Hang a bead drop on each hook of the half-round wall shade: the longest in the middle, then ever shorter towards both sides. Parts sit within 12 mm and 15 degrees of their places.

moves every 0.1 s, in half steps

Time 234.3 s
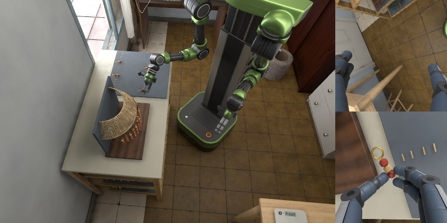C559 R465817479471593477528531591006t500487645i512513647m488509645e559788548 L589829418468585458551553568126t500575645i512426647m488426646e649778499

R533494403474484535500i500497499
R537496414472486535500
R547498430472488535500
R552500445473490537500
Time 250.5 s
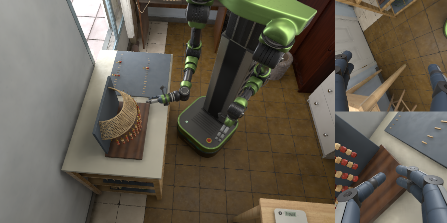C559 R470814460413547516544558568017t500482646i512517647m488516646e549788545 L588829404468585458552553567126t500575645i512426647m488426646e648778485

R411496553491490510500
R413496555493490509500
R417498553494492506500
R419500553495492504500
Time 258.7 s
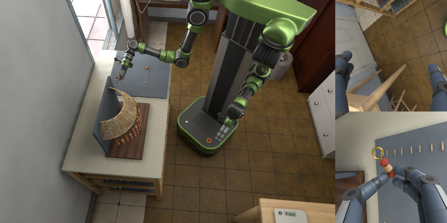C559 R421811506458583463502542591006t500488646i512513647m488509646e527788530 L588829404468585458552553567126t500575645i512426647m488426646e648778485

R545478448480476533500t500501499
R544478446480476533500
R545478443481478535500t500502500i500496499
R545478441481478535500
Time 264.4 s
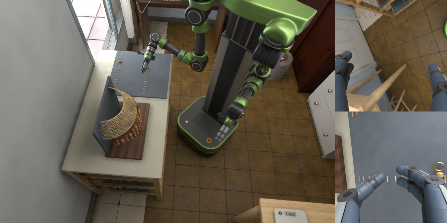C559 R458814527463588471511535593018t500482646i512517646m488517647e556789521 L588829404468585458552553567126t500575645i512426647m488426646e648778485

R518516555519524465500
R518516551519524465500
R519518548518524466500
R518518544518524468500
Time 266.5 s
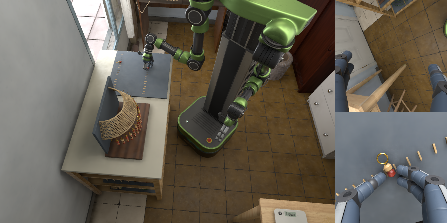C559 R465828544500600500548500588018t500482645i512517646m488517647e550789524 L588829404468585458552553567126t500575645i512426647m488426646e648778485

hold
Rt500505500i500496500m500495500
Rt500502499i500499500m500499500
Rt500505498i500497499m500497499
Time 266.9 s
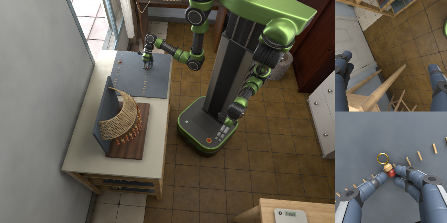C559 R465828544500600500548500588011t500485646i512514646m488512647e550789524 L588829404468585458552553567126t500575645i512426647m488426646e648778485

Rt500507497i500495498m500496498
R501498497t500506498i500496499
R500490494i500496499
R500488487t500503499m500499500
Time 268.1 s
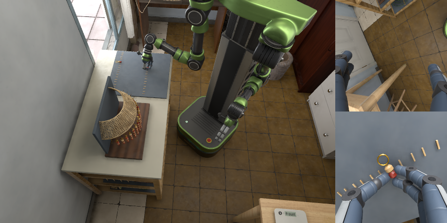C559 R465825541500600500549500587004t500490644i512515647m488508645e551789524 L588829404468585458552553567126t500575645i512426647m488426646e648778485

R501472502
Ri500495499
R500496500m500499500
hold
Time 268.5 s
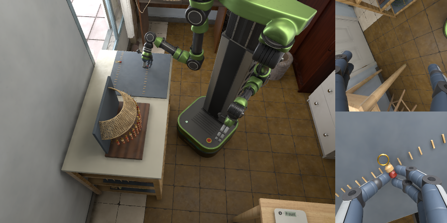C559 R465822541500600500549500587004t500490644i512515647m488507645e550789524 L588829404468585458552553567126t500575645i512426647m488426646e648778485

hold
R496494489496494506500
R489490476491488512500
R483484464488484519500t500502499
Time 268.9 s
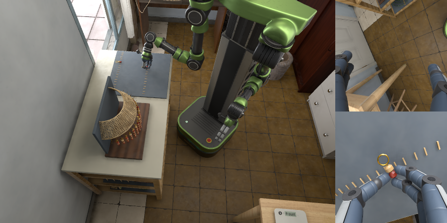C559 R463821539496600497544505589004t500490644i512515647m488507645e550789524 L588829404468585458552553567126t500575645i512426647m488426646e648778485

R477482455485480524500i500496499m500501500
R475478447482476528500
R473476442481474530500
R471474438479474531500
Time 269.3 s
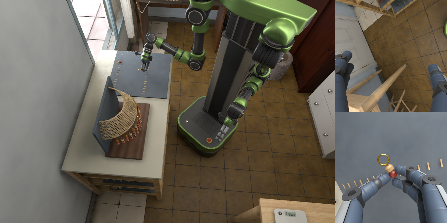C559 R458817529480597484529521593004t500490644i512515647m488508645e552789524 L588829404468585458552553567126t500575645i512426647m488426646e648778485

R471474436479474531500
R471472436479474531500
R473472435479474531500
R473472435480474533500
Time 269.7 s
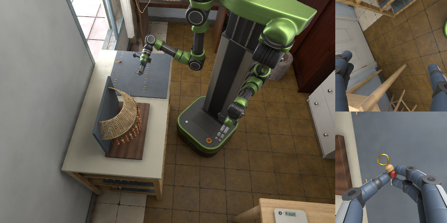C559 R453812516466589468508537593004t500490644i512515647m488508645e552789524 L588829404468585458552553567126t500575645i512426647m488426646e648778485

R475474437480474533500
R475474437480474533500
R478474438479474531500
R478474438477474532500
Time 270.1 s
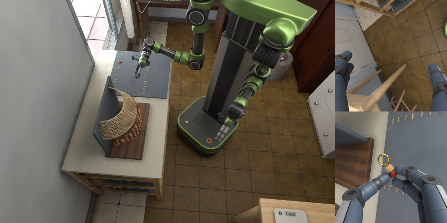C559 R448807504456576451484547587004t500490644i512515647m488508645e551789525 L588829404468585458552553567126t500575645i512426647m488426646e648778485

R478474440478476533500
R479476442478476533500
R482476443480476533500
R482476445479476531500
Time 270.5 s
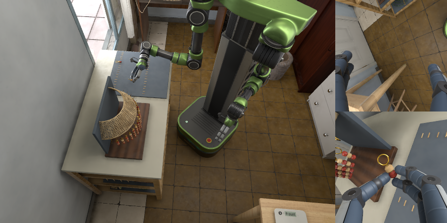C559 R444802493451558435461552576004t500490644i512515647m488508645e548790526 L588829404468585458552553567126t500575645i512426647m488426646e648778485

R482476445477476532500
R483478447478476533500
R485480448478476533500
R489480451478478533500
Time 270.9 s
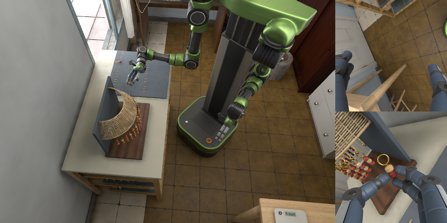C559 R441798483452538421440552561004t500490644i512515647m488508645e543790527 L588829404468585458552553567126t500575645i512426647m488426646e648778485

R489480453477478532500
R489482457477478532500
R490484461479480531500
R491488469482482526500
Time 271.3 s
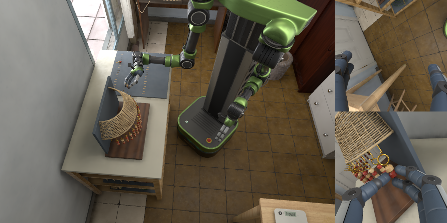C559 R439795475458518411423546545004t500490644i512515647m488508645e536789527 L588829404468585458552553567126t500575645i512426647m488426646e648778485

R494490477486486520500
R497494486491492512500
R500496494496496506500
hold
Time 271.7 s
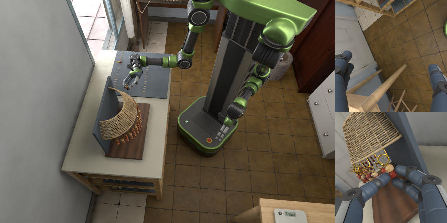C559 R438794472462510408418542539004t500490644i512515647m488508645e531789527 L588829404468585458552553567126t500575645i512426647m488426646e648778485

hold
hold
R498502488499502498500
R493504475498502494500
R490506467
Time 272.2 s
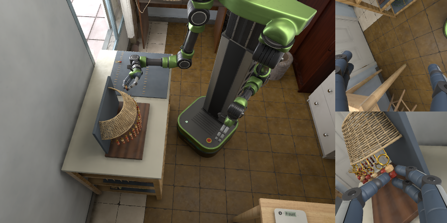C559 R437794470461510408419544539004t500490644i512515647m488508645e531789527 L588829404468585458552553567126t500575645i512426647m488426646e648778485

R488504468
R490506472
R491508476
R493510479
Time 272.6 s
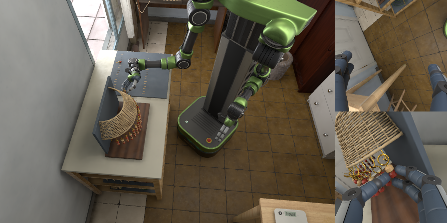C559 R435795465461510408420545539004t500490644i512515647m488508645e528788526 L588829404468585458552553567126t500575645i512426647m488426646e648778485

R494512483
R495514487
R497512491
hold
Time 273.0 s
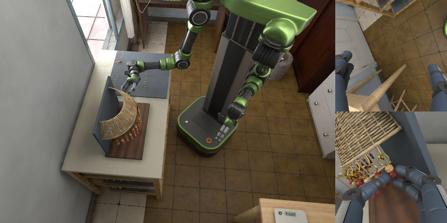C559 R434798462461510408419545539004t500490644i512515647m488508645e526788526 L588829404468585458552553567126t500575645i512426647m488426646e648778485

R501502497
R502500499
hold
hold
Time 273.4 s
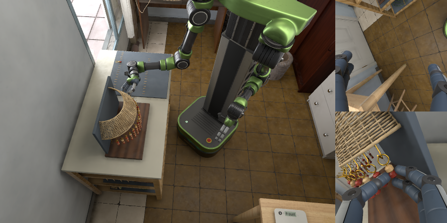C559 R434799461461510408420545539004t500490644i512515647m488508645e526788526 L588829404468585458552553567126t500575645i512426647m488426646e648778485

hold
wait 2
R503498503t500501500i500498500
R505498507t500501500i500499500
R508498516t500498500i500501500m500502500
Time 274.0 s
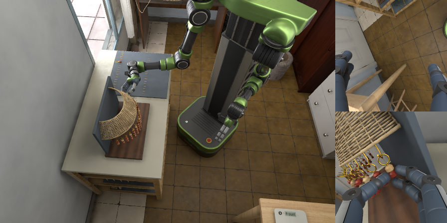C559 R434798462461510408420545539005t500490645i512515648m488508645e526788526 L588829404468585458552553567126t500575645i512426647m488426646e648778485

R513498525t500497500i500503500m500503500
R520498544t500496500i500504499m500505500
R526498561502500499500
R523502570504504494500t500496501i500501500m500505501
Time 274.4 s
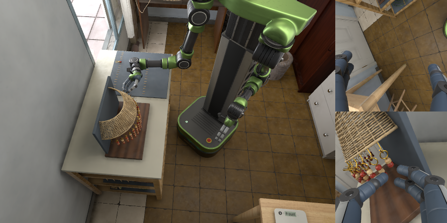C559 R437798471461511409420545540013t500486645i512519647m488512645e530789527 L588829404468585458552553567126t500575645i512426647m488426646e648778485

R514504574508508487500i500499500m500504501
R502506571512514479500t500497500m500504501
R492508571516516475500t500498500
R485510569519520470500
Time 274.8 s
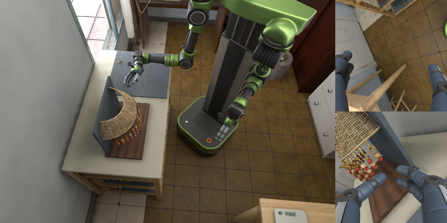C559 R437800484456524413430551550017t500483645i512518647m488516646e534789528 L588829404468585458552553567126t500575645i512426647m488426646e648778485

R479514571520522467500
R473514572520522467500
R471514572520522467500
R466514572522524467500
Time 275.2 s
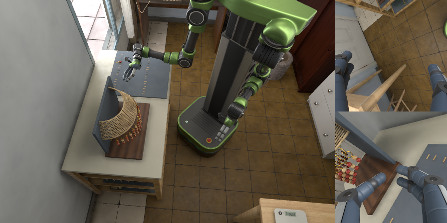C559 R432804497452544424449556565018t500483645i512518647m488516646e534789529 L588829404468585458552553567126t500575645i512426647m488426646e648778485

R466514572522524467500
R466512572523524468500
R467514574521524469500
R468514575521524469500
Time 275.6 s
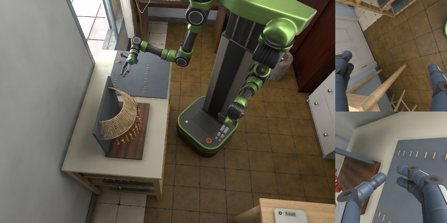C559 R425807511452563439471555579018t500483645i512518647m488516646e529788532 L588829404468585458552553567126t500575645i512426647m488426646e648778485

R468516577523524468500
R470516577523526468500
R473516578523526468500
R475516577521526469500
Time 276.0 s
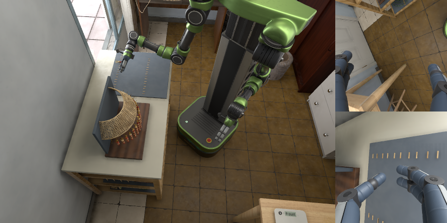C559 R420811525459580456495547588018t500483645i512518647m488516646e522787535 L588829404468585458552553567126t500575645i512426647m488426646e648778485

R475516577521526469500
R477518576523526468500
R478518576523524468500
R481516573523524468500
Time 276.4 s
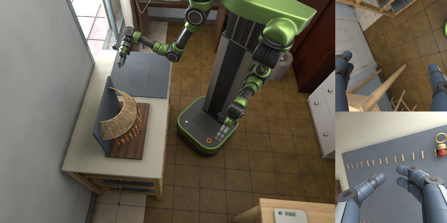C559 R415815540470592473517533593018t500483645i512518647m488516646e515784539 L588829404468585458552553567126t500575645i512426647m488426646e648778485

R485518569521526469500
R488518566521526469500
R489518564521524469500
R491516557520524472500
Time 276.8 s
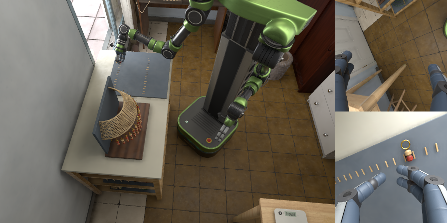C559 R413819552486598489537516592018t500483645i512518647m488516646e507781542 L588829405468585458552553567126t500575645i512426647m488426646e648778485

R492516550518522474500
R495514540515518477500
R496512531513514483500
R498506518509508490500
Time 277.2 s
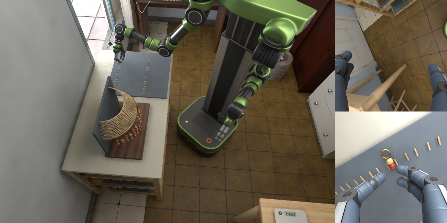C559 R412821560499600498548502588018t500483645i512518647m488516646e500777544 L588829405468585458552553567126t500575645i512426647m488426646e648778485

hold
hold
R502496499500500500500
hold
R502500499
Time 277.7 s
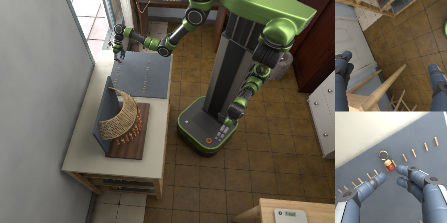C559 R412822560500600500549500587018t500483645i512518647m488516646e500777544 L588829404468585458552553567126t500575645i512426647m488426646e648778485

R502510499
R502522499500498500500
R504528499
R504528499
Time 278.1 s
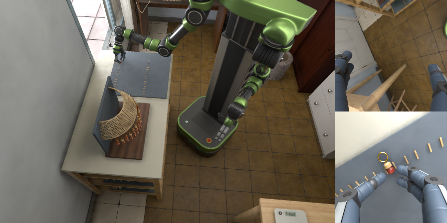C559 R412826560500600500548500588018t500483645i512518647m488516646e500777544 L588829404468585458552553567126t500575645i512426647m488426646e648778485

R502522499
R502514499
R502506499
hold
hold
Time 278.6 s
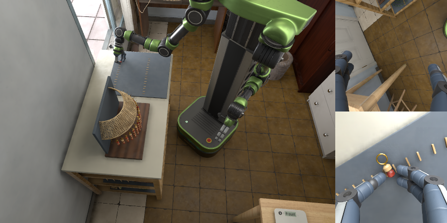C559 R412828560500600500548500588017t500483645i512517647m488516646e500777544 L588829404468585458552553567126t500575645i512426647m488426646e648778485

Rt500504500i500494499m500496500
hold
Rt500504500
Rt500501500i500499500m500499500
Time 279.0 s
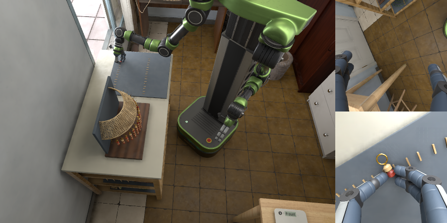C559 R412828560500600500548500588011t500486645i512514646m488513646e500777544 L588829405468585458552553567126t500575645i512426647m488426646e648778485

Rt500504498i500497499m500498499
Rt500505498i500496499m500497499
R501496497
R502488493
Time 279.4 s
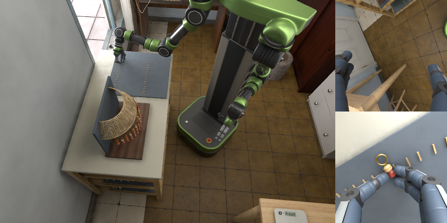C559 R412828560500600500548500588007t500488644i512514647m488511645e500777544 L588829405468585458552553567126t500575645i512426647m488426646e648778485

R500484487
R498488484500502500500i500494498
R497500486t500501500
R499514492i500495498
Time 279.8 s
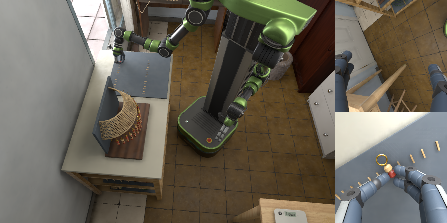C559 R411827558500600500549500587006t500488644i512513647m488510645e500777543 L588829404468585458552553567126t500575645i512426647m488426646e648778485

hold
R502500499t500502499
R502480499t500503499m500499500
R502460499
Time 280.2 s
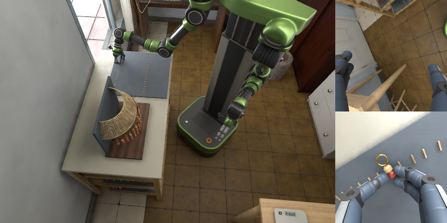C559 R411827557500600500549500587006t500488645i512512646m488510645e500777543 L588829405468585458552553567126t500575645i512426647m488426646e648778485

R502456499
R502470499
hold
hold
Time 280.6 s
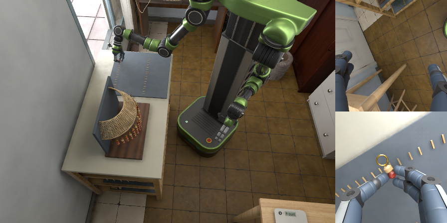C559 R411822557500600500549500587006t500488645i512512646m488509645e500777543 L588829404468585458552553567126t500575645i512426647m488426646e648778485

hold
R500490494499502509500
R498484484499506520500
R497482474500508530500t500502499i500497499m500501500
R498480465500510536500
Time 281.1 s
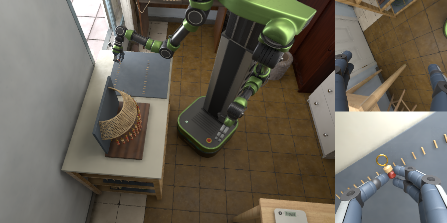C559 R410820555491600499551505586006t500488644i512513646m488509645e504780541 L588829405468585458552553567126t500575645i512426647m488426646e648778485

R497478456500512540500t500501500
R499478449500512542500
R501484444501512544500
R504488439501512544500
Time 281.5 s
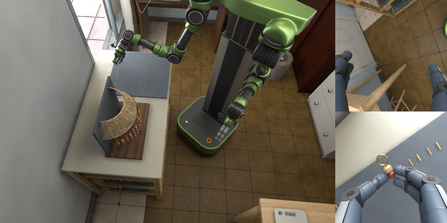C559 R409817546465594501554519582007t500487645i512513646m488510645e518786535 L588829404468585458552553567126t500575645i512426647m488426646e648778485

R507492436499514545500
R510494433501514544500
R515498431501512544500
R518498432503512544500
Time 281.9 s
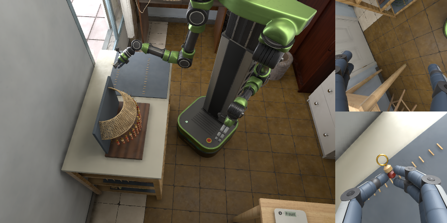C559 R409816534442581505553533578007t500487645i512513646m488510645e535789529 L588829404468585458552553567126t500575645i512426647m488426646e648778485

R522498432503512544500
R525496434505512543500
R529496434506512540500
R532494435507514538500
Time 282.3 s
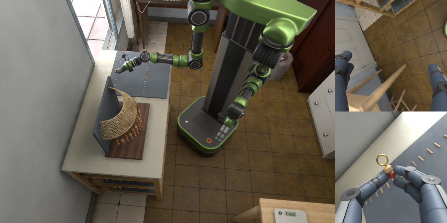C559 R413815522423563512549545575007t500487645i512513646m488510645e551789527 L588829404468585458552553567126t500575645i512426647m488426646e648778485

R535490437510514535500
R535488438512514532500
R534488447509512526500
R530492459509510520500
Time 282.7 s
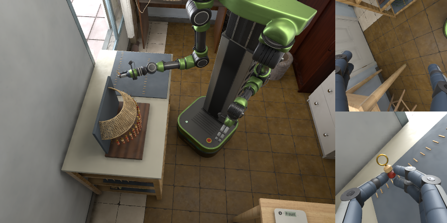C559 R419813511414545523546549574007t500487645i512513646m488510645e559788530 L588829404468585458552553567126t500575645i512426647m488426646e648778485

R526490465508508516500
R525488463508508516500
R535486456509512520500i500498499
R547484447513516523500
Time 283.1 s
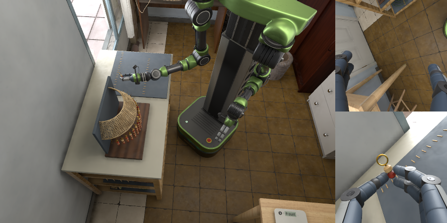C559 R424811505411534531545550574007t500487645i512513646m488510645e560788534 L588829404468585458552553567126t500575645i512426647m488426646e648778485

R556482442514518521500
R560482442513520519500
R562480442512524517500
R568480441512526515500
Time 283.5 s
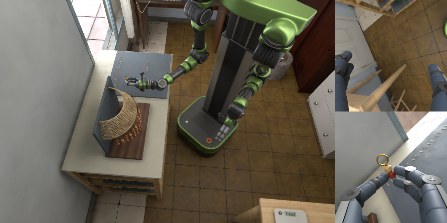C559 R435807494412520544548550572007t500488645i512513646m488510645e556788538 L588829404468585458552553567126t500575645i512426647m488426646e648778485

R574478439510528511500
R580476439512530509500
R586474437509532507500
R592476437508534505500
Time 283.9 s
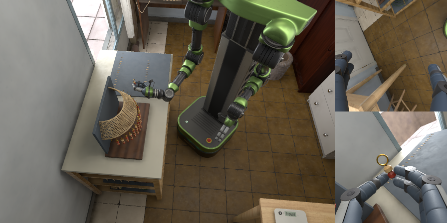C559 R449803483421511560557549566007t500488645i512513646m488510645e548789534 L588829404468585458552553567126t500575645i512426647m488426646e648778485

R596476436506536504500
R597478439506536504500
R594478443503536503500
R588480449503534501500
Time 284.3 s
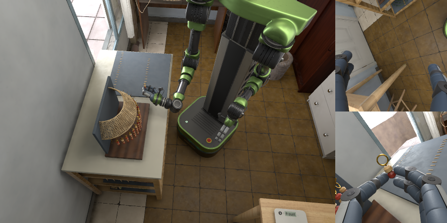C559 R467799473435506576569548555007t500488645i512513646m488510645e542789521 L588829404468585458552553567126t500575645i512426647m488426646e648778485

R576484456501530502500
R557488469501524502500
R533492484
hold
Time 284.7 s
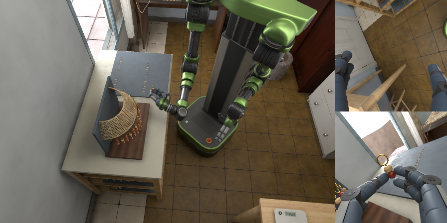C559 R479797466447505585576548545007t500488645i512513646m488510645e540788510 L588829404468585458552553567126t500575645i512426647m488426646e648778485

R503498501
hold
hold
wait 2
R499498503
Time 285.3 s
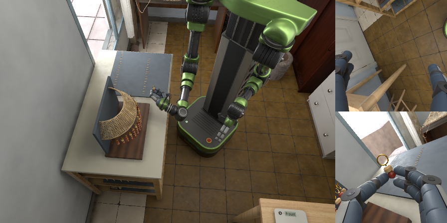C559 R479797466448505585576548544007t500488645i512513646m488510645e540788510 L588829404468585458552553567126t500575645i512426647m488426646e648778485

hold
R499500503
hold
hold
